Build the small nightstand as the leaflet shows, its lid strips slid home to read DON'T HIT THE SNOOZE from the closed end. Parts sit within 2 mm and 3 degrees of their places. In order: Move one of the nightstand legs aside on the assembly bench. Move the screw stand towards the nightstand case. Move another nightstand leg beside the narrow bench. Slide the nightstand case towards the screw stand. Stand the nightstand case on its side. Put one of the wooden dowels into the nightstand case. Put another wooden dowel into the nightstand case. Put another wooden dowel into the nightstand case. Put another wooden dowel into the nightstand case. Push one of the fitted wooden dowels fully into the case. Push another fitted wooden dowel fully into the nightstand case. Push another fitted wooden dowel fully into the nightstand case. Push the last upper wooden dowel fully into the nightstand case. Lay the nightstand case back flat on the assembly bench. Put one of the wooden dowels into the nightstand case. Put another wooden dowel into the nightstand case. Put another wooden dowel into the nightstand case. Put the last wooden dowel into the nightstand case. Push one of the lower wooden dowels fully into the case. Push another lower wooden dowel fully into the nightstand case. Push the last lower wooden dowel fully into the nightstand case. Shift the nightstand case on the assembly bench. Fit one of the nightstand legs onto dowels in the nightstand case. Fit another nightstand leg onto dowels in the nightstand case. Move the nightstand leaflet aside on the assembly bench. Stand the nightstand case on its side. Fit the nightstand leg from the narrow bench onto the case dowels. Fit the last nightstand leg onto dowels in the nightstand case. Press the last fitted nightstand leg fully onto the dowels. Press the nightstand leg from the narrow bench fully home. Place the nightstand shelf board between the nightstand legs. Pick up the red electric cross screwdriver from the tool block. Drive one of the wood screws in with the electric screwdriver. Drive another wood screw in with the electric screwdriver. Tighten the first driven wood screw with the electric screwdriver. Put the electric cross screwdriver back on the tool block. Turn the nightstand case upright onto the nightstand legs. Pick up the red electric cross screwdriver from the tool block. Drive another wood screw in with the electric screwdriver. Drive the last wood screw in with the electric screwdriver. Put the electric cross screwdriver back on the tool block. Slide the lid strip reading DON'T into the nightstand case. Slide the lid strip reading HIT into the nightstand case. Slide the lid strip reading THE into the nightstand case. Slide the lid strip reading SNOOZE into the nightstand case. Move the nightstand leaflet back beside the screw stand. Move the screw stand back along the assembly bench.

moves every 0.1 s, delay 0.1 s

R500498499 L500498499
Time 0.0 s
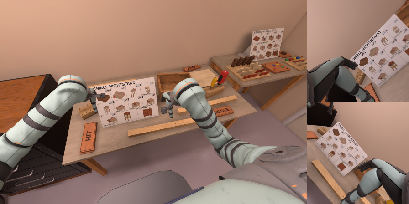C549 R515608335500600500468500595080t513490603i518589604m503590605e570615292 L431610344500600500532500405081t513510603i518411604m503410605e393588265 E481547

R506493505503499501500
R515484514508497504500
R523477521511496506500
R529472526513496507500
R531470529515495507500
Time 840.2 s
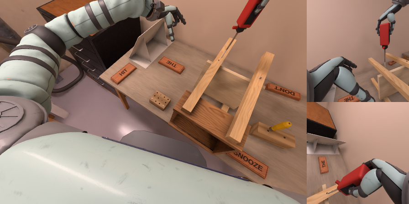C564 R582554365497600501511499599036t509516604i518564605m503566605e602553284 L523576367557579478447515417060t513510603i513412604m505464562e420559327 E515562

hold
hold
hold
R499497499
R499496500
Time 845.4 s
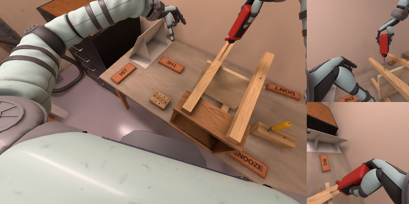C564 R581567365496600501511500599035t508517604i518564605m503566605e603561282 L523576367557579478447515417060t513510603i513412604m505464562e419559327 E515562

R499503499
R500505498
R500506499
R501507500
R501508500
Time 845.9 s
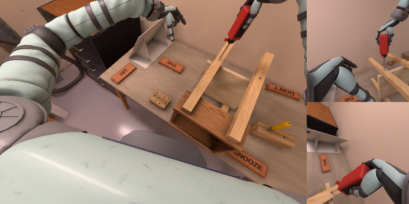C564 R581567366497600502511499599035t507517604i520563605m503566605e603562283 L523576368557579478447515417060t513510603i513412604m505464562e420559328 E515562

hold
Rt512543480i497474491m500482495
R502509499t511543480i497473490m501482495
hold
R501508500
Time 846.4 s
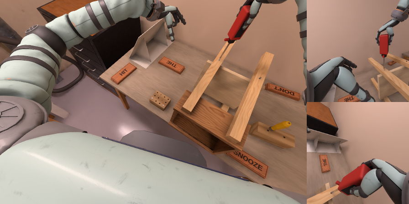C564 R581567366497600502511499599034t506517604i521563605m504566605e603562283 L524576368557579478447515417060t513510603i513412604m505464562e421560328 E515562

R501508500
hold
hold
hold
hold
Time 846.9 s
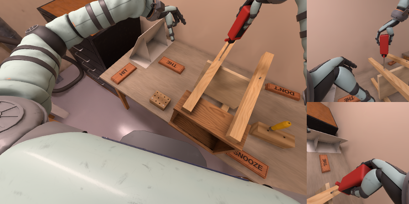C564 R581567366497600502511499599034t504517604i522562605m505566605e603562283 L524576368557579478447515417060t513510603i513412604m505464562e420560328 E515562

hold
hold
hold
hold
hold
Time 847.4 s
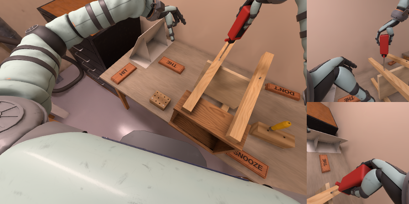C564 R581567366497600502511499599034t503517604i522562605m506566605e603562283 L523576368557579478447515417060t513510603i513412604m505464562e420560328 E515562

hold
hold
hold
hold
hold
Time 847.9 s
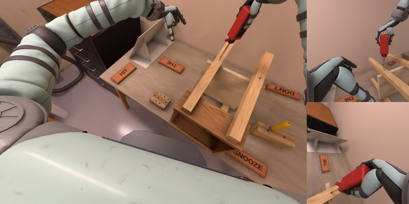C564 R581567366497600502511499599034t503517604i522561605m506566605e603562283 L523576368557579478447515417060t513510603i513412604m505464562e420560328 E515562

hold
hold
hold
hold
hold
